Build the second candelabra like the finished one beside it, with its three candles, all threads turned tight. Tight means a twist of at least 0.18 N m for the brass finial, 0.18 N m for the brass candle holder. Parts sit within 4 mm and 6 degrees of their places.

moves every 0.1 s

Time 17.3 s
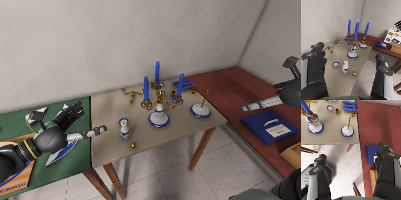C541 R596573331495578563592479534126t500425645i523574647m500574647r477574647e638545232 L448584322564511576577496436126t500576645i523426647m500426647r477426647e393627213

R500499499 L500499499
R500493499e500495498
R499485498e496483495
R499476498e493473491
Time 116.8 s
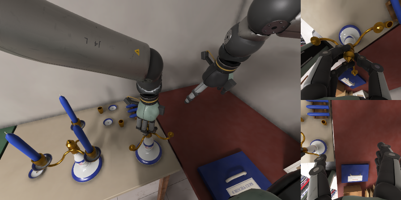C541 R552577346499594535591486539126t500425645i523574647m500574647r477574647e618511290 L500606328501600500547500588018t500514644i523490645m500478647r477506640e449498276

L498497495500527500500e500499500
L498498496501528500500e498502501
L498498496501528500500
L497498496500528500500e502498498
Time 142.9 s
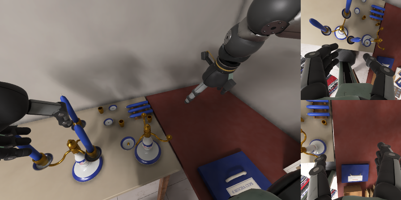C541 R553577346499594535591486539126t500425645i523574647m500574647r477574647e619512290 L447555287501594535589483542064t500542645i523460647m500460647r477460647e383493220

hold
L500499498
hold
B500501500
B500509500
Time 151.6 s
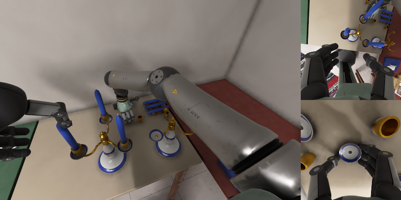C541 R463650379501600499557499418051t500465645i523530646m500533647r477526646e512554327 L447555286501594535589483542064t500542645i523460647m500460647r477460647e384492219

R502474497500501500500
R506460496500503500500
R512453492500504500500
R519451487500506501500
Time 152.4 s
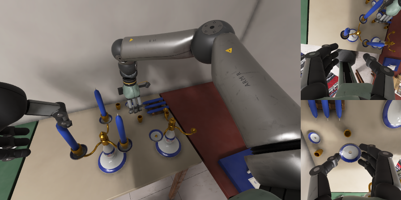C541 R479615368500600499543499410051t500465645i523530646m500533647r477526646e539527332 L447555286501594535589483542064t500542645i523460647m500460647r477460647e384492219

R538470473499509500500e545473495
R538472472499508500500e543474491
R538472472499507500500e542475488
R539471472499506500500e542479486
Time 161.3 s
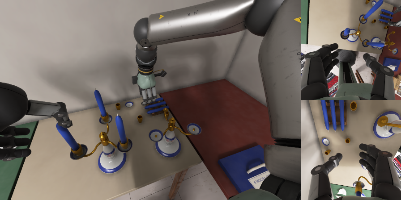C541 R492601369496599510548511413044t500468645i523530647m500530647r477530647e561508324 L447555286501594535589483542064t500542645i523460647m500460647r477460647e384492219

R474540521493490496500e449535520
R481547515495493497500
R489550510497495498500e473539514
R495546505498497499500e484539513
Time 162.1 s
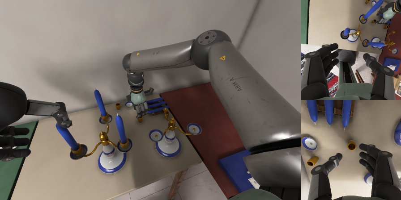C541 R483632376500600501557501418044t500468645i523530647m500530647r477530647e540532334 L447555286501594535589483542064t500542645i523460647m500460647r477460647e384492219

R501507499
R501504499
hold
hold
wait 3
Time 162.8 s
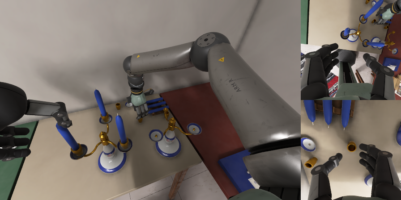C541 R483634376500600501557501418044t500468645i523530647m500530647r477530647e540534334 L447555286501594535589483542064t500542645i523460647m500460647r477460647e384492219

hold
R501499500
hold
R501499499
hold
R501501499
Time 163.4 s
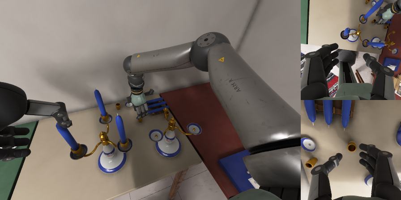C541 R483634376500600501557501418044t500468645i523530647m500530647r477530647e540533334 L447555286501594535589483542064t500542645i523460647m500460647r477460647e384492219

R501509499499500500500
R502517499
R502519499
R502518499e498520504
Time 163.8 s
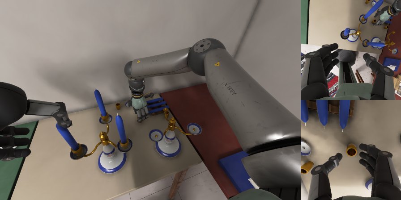C541 R484641376500600500557500418044t500468645i523530647m500530647r477530647e540537335 L447555286501594535589483542064t500542645i523460647m500460647r477460647e384492219

R501514499
R501509499
R500505499
R501503499
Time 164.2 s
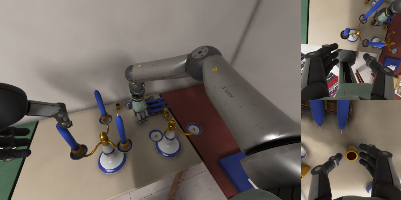C541 R484645376500600500557500418044t500468645i523530647m500530647r477530647e540542336 L447555286501594535589483542064t500542645i523460647m500460647r477460647e384492219

R501502499
R501500499
hold
Rt500502500i500498500m500498500r500498500
Rt500505500i500495500m500494500r500494500
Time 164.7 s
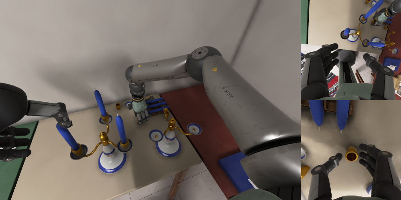C541 R484646376500600500557500418043t500469645i523529647m500529647r477529647e540543336 L447555286501594535589483542064t500542645i523460647m500460647r477460647e384492219

Rt500509500i500491500m500491500r500491500
Rt500511500i500489500m500489500r500489500
Rt500512500i500488500m500488500r500488500
Ri500493500m500499500r500493500
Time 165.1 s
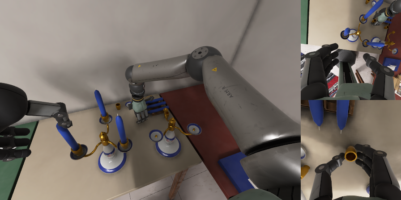C541 R484646376500600500557500418026t500478645i523517647m500521648r477517647e540543336 L447555286501594535589483542064t500542645i523460647m500460647r477460647e384492219

Rt500503498i500501499m500498498r500501499
Rt500507496i500501498m500494497r500501498
Rt500511495i500498498m500489496r500498498
Rm500490497
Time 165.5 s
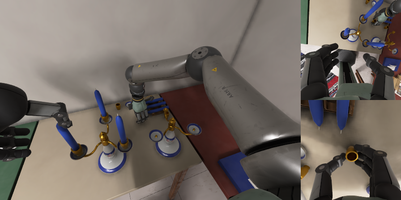C541 R484646376500600500557500418024t500481644i523516645m500523647r477516645e540543336 L447555286501594535589483542064t500542645i523460647m500460647r477460647e384492219

Rt500511496i500495499m500488497r500495499
Rt500511496m500486496
Ri500496499
Rr500498500
Rm500485496
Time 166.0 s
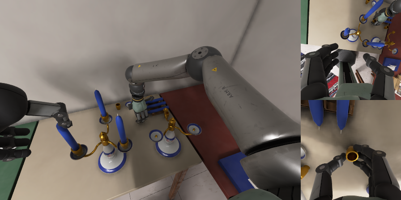C541 R484646376500600500557500418024t500481644i523515645m500523647r477512644e540543336 L447555286501594535589483542064t500542645i523460647m500460647r477460647e384492219

R501497499500499500500
R501487499500497500500
R501475498500493500500
R501463496500485500500
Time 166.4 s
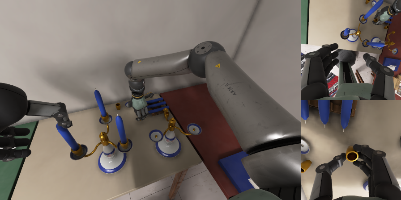C541 R484639375500600500563500423024t500481644i523515645m500523647r477511644e541539335 L447555286501594535589483542064t500542645i523460647m500460647r477460647e384492219

R503457492500476500500
R507455487500471500500
R511459481500471500500
R514464475500471501500
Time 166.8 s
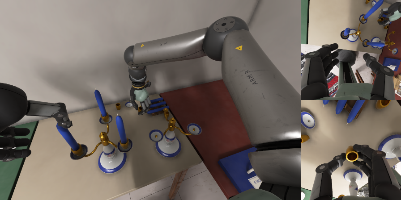C541 R487621369500600500590500456024t500481644i523515645m500522647r477511644e546525332 L447555286501594535589483542064t500542645i523460647m500460647r477460647e384492219

R515468471500471501500
R517471468500470500500e522472487
R517474466500470500500e522473485
R517476466500470500500
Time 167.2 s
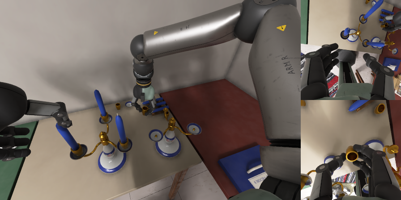C541 R495609355500600500600500499024t500481644i523515645m500522647r477511644e558512327 L447555286501594535589483542064t500542645i523460647m500460647r477460647e384492219

R517476467500468500500
R517477468499467500500
R517477468499467500500
R517477467500468500500
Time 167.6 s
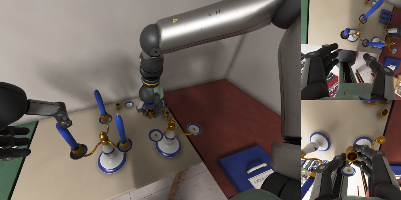C541 R502599342500600500589500546024t500481644i523515645m500522647r477511644e569504320 L447555286501594535589483542064t500542645i523460647m500460647r477460647e384492219

R517477466500468500500
R518477466500468500500e521483479
R518478466500469500500
R517485467500469500500
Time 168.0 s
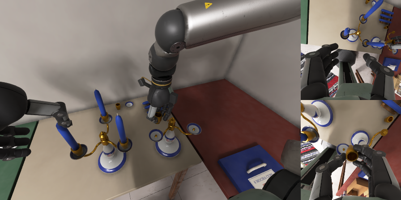C541 R509591327500600500557500582024t500481644i523515645m500522647r477511644e579497311 L447555287501594535589483542064t500542645i523460647m500460647r477460647e384492219

R515493470500469500500e518501492
R511502479499474500500t500511497i500495499m500484495e512509502
R506509489499481500500e505509506
R502511494500487500500e500506506
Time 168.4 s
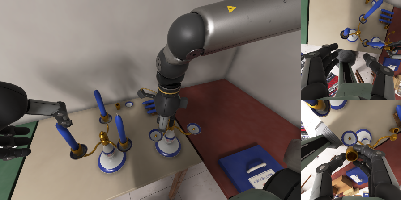C541 R513593320500600500525500597024t500481644i523514645m500522647r477511644e585498310 L447555287501594535589483542064t500542645i523460647m500460647r477460647e384492219

R501509497500492500500
R500506498500495500500
R500504498500497500500
R501501498500498500500
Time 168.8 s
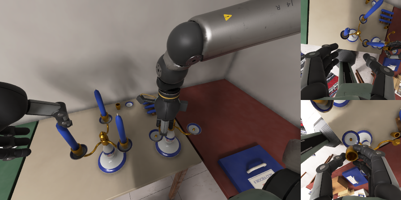C541 R514595319500600500518500598024t500481645i523514645m500522647r477511644e585500311 L447555287501594535589483542064t500542645i523460647m500460647r477460647e384492219

hold
hold
R499500499
R494504500502500500500
R489508501503500500500
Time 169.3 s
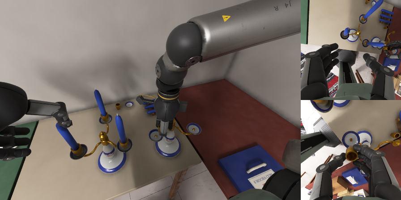C541 R513596319500600501517500599024t500481645i523514645m500522647r477511644e584500312 L447555287501594535589483542064t500542645i523460647m500460647r477460647e384492219

R489508501
R491505500502500500500
R494503499502500500500
R497502499
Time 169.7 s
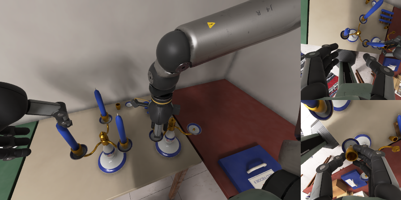C541 R509599320500600504517496598024t500481645i523514645m500522647r477511644e578500314 L447555287501594535589483542064t500542645i523460647m500460647r477460647e384492219

R499501499
hold
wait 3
R501499499
R501500499
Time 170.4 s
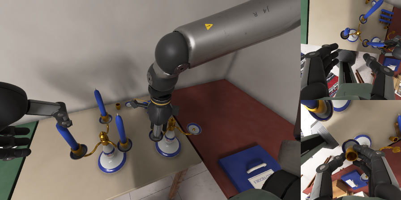C541 R508600320500600504517496598024t500481645i523514645m500522647r477511644e578500314 L447555287501594535589483542064t500542645i523460647m500460647r477460647e384492219

R501502499
R501504499
R501504499
R500504499
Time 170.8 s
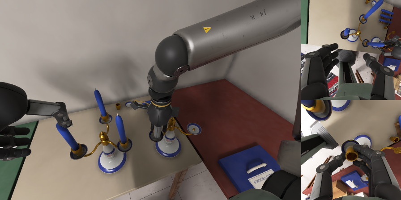C541 R508602320500600504517496598024t500480645i523514645m500522647r477511644e578501315 L447555287501594535589483542064t500542645i523460647m500460647r477460647e384492219

R500504499
R501498499
hold
hold
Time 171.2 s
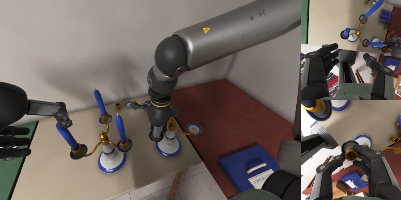C541 R508602320500600504517496598024t500480645i523514645m500522647r477511644e578501315 L447555287501594535589483542064t500542645i523460647m500460647r477460647e384492219

R501499499
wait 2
R500499498500524500500
R499500497500547499500
R499500498500554499500e492501504
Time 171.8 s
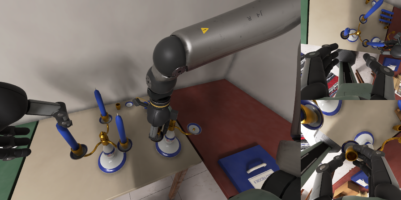C541 R508602320502600504549496587024t500480645i523514645m500522647r477511644e576502316 L447555287501594535589483542064t500542645i523460647m500460647r477460647e384492219

R498500498500556500500
R498500499500555500500
R498500499499555500500e495504504
R498500500499555500500
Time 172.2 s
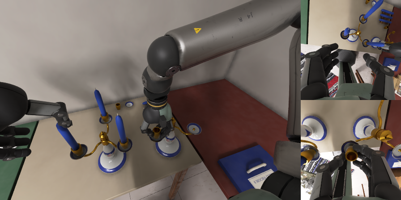C541 R507602320504600501597496522024t500480645i523513645m500522647r477511644e574503318 L447555287501594535589483542064t500542645i523460647m500460647r477460647e384492219

R498500501500556500500
R499500501500556499500e499507506
R499500501500557499500
R500500502500556500500e502507504
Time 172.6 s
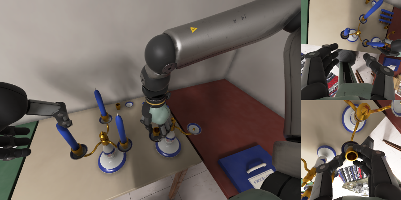C541 R506602320504600499582496443024t500480645i523513645m500522647r477511644e574506320 L447555287501594535589483542064t500542645i523460647m500460647r477460647e384492219

R500500502500556500500
R501500502499556500500
R501500502499555500500e506507503
R502500502500556500500
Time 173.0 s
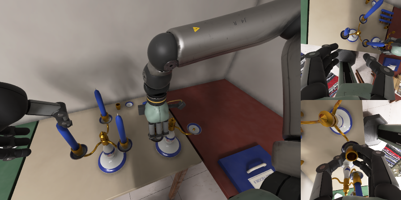C541 R506602321501600496513496401024t500481645i523513645m500522647r477511644e577509322 L447555287501594535589483542064t500542645i523460647m500460647r477460647e384492219

R503500502500557499500
R503500502499556500500e507507501
R503500501500556500500
R504500501500556499500e505499498
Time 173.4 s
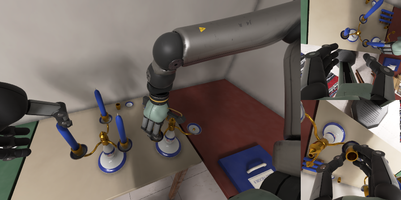C541 R506602322498600498434497425024t500481645i523514645m500522647r477511644e580512322 L447555287501594535589483542064t500542645i523460647m500460647r477460647e384492219

R504500500499555500500e504495495
R504500499500557500500e505497496
R504500499500555500500t500508497m500487496e504502499
R503500498499556500500t500503499i500499499m500496499e502504501
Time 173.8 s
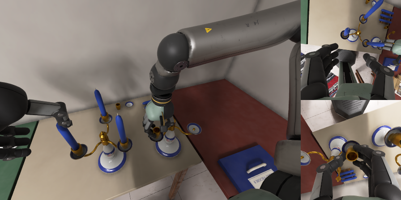C541 R508602322496600500400496498024t500481644i523514645m500522647r477511644e582511321 L447555287501594535589483542064t500542645i523460647m500460647r477460647e384492219

R503500498499556500500t500499500i500501500m500501500
R503500497500557499500r500501500
R502500497500552499500t500499500i500501500m500501500r500502500e497500502
R501500498500533500500t500499500i500501500
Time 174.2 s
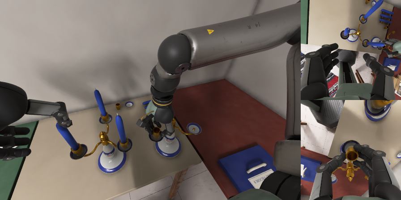C541 R508602321498600503430496572027t500480645i523516645m500524648r477512644e582512322 L447555287501594535589483542064t500542645i523460647m500460647r477460647e384492219

R501499499500508500500t500497500i500503500m500503500r500504500
R500499500500479500500t500492500i500509500m500505499r500510501
R499499502500456500500t500491500i500513501m500505499r500512502e499498499
R499500502500447500500t500494500i500510501m500503499r500511502
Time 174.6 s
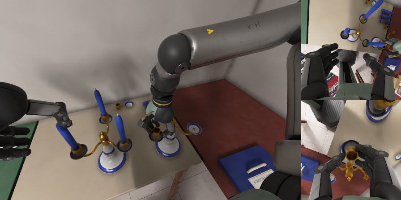C541 R508602322497600502416497554037t500474645i523523646m500528647r477520645e582512321 L447555287501594535589483542064t500542645i523460647m500460647r477460647e384492219

R498499501500445500500i500504501m500500499
R498499500501445499500m500498500e494495499
R498499500501445499500r500502500
R497499499501444500500e492494499
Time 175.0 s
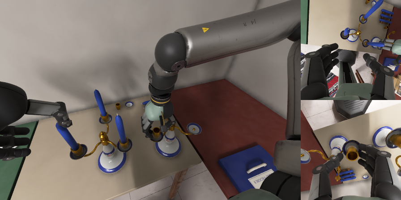C541 R507602322499600500403499474039t500471645i523527647m500528646r477526646e580510321 L447555287501594535589483542064t500542645i523460647m500460647r477460647e384492219

R497500499501445500500
R498500498501444500500
R498499497501445500500e492493497
R498499497501444500500
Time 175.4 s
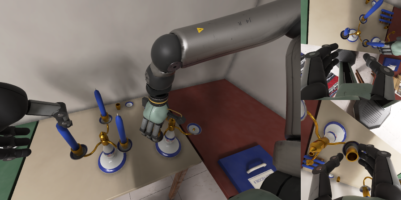C541 R506602322500600499454499411039t500471645i523527647m500527647r477527646e577508320 L447555287501594535589483542064t500542645i523460647m500460647r477460647e384492219

R498499496502445500500
R499499496501445500500e496494497
R500499496501446500500e497493496
R500499496500445501500e499495496
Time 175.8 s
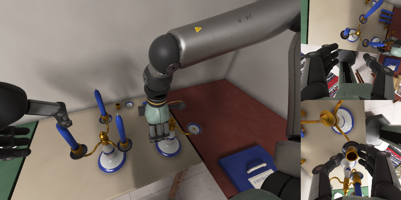C541 R506602321501600500534500406039t500471645i523527647m500527647r477527646e576505319 L447555287501594535589483542064t500542645i523460647m500460647r477460647e384492219

R501500496500445501500e499495497
R502500497501445500500e499495497
R502499497501445500500
R503499497500444500500
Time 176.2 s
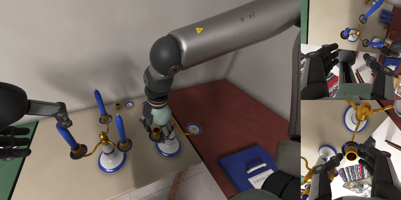C541 R506602320501600500593500462039t500471645i523527647m500527647r477527646e576503317 L447555287501594535589483542064t500542645i523460647m500460647r477460647e384492219

R503499498500445501500e502495496
R503499498500445501500
R504499498501445501500
R504500499501446500500e501496496
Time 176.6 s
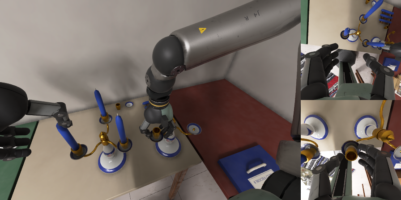C541 R507602319500600500590500543039t500471645i523527647m500527647r477527646e577501316 L447555287501594535589483542064t500542645i523460647m500460647r477460647e384492219

R503500500501446500500e499495495
R502499501500444500500
R502499502500444501500t500501500i500498500m500498500r500499500
R502499502500444501500t500505500i500494500m500495500r500495500e500495497
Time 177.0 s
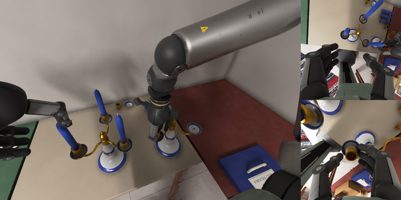C541 R508602320500600500531500595038t500471645i523527647m500527647r477527646e577499314 L447555287501594535589483542064t500542645i523460647m500460647r477460647e384492219

R502499501501448500500t500508500i500491500m500492500r500492500
R501499500501467500500t500511500i500489500m500489500r500489500
R501500499500489500500t500512500i500493500m500492500r500489500
Rt500505500i500494500m500501499r500495500
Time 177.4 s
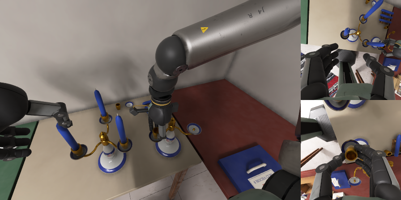C541 R509602321500600500481500598025t500479645i523517647m500522648r477517647e577498313 L447555287501594535589483542064t500542645i523460647m500460647r477460647e384492219

Rt500499500i500499500m500501499r500495500
R500500499500504500500t500506497i500496498m500493498r500499499
R500500498500523500500t500511495i500494497m500489497r500497498
R499500497500544500500t500512496m500489498e499503502
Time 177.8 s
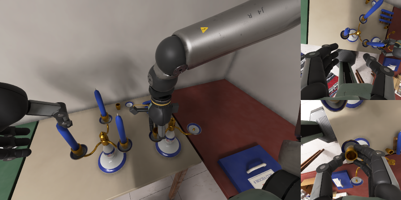C541 R509602321500600500495500600024t500480645i523516646m500522647r477513646e577499314 L447555287501594535589483542064t500542645i523460647m500460647r477460647e384492219

R498499496499555500500r500498499
R498499496499556499500
R497500497499556499500t500513495i500494498m500489497r500498499e498504505
R497499498499555500500t500514495i500493498m500488497
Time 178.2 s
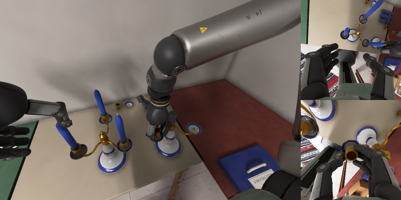C541 R508602319501600500569500572024t500481645i523516646m500522647r477511645e576500315 L447555287501594535589483542064t500542645i523460647m500460647r477460647e384492219

R497499499500556500500t500515494r500498499
R497500499500555499500i500492498e497504505
R497500500499555499500t500514494m500487496r500499500
R497500501499555500500e499504504
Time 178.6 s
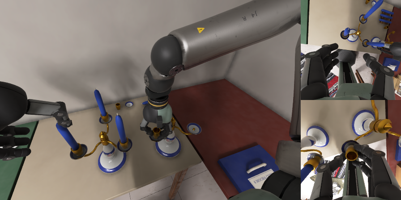C541 R506602319501600499600499497023t500482645i523516647m500522647r477509644e576502317 L447555287501594535589483542064t500542645i523460647m500460647r477460647e384492219

R498500501500556500500
R498500502500556500500
R499500502499556500500e501506504
R500500503499555500500
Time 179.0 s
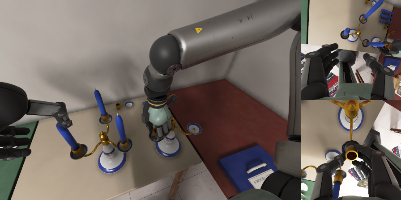C541 R505602320500600499564500423023t500482644i523516647m500522647r477509644e576504319 L447555287501594535589483542064t500542645i523460647m500460647r477460647e384492219

R500500503500555500500
R501500502500555499500e501505504
R502500502499555500500
R502500502499555500500e503505502
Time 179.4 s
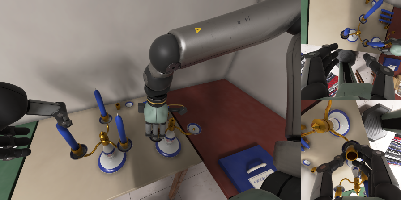C541 R505602322499600500488499401023t500482644i523516647m500522647r477509644e577507320 L447555287501594535589483542064t500542645i523460647m500460647r477460647e384492219

R503500502499556499500
R503500501500556499500
R504500500500555499500e503504502
R504500500500556500500e503503501
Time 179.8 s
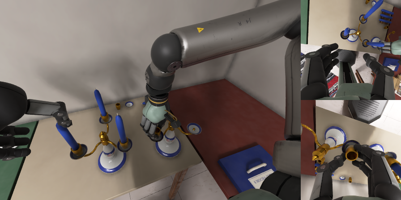C541 R506602323499600500418500443023t500482644i523516647m500522647r477509644e578509321 L447555287501594535589483542064t500542645i523460647m500460647r477460647e384492219

R504500499500555500500e503504502
R504500498499555500500t500510496i500494498m500490497e502505502
R503500498499556499500t500503499i500498499m500497499e501505503
R503500497499556499500t500499500i500501500m500501500e499498499
